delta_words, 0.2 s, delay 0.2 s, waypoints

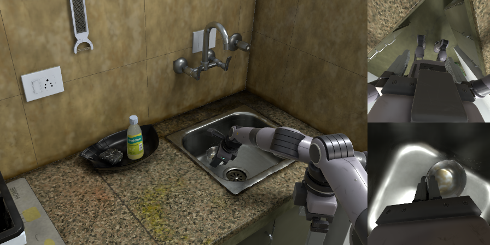R 143 995 1210, -35 88 31, 30 -21 93, 9. L 277 640 562, 0 100 0, 14 0 99, 94. Camera 1745, 1 55 83, 100 -2 0

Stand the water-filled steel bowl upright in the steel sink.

R left 12 down 14 near 18 tipaway 0 close 1 L right 1
